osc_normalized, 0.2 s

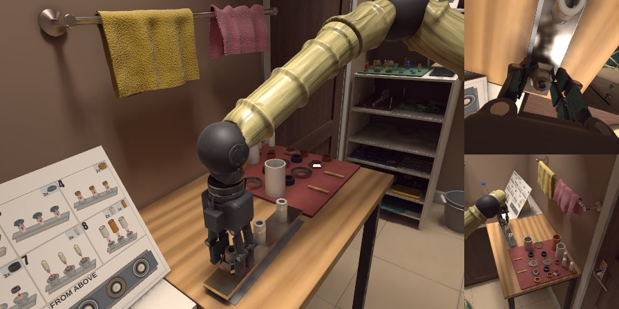R 709 181 892, 0 -1 -100, -100 9 0, 47. Camera 444 556 1315, 50 -76 -41, -85 -53 -6

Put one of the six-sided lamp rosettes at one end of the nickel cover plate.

[0.002, 0.003, -0.030, 0.000, 0.000, 0.000, 0.38]
